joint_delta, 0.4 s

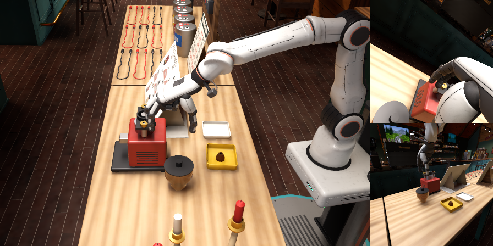R joints 3 7 99 -27 44 13, 682 -45 1031, 1 -1 -100, 95 -31 2, 114, tips 21 -2 176, 34 134 178, 9 134 178, -14 57 94, -30 56 85. Torso joints 429. Base. Camera 884 919 1780, -20 -78 -60, -97 22 4

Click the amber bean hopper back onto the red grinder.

R477508590549381501501t500500500i500500500m500500500r500500500l500500500
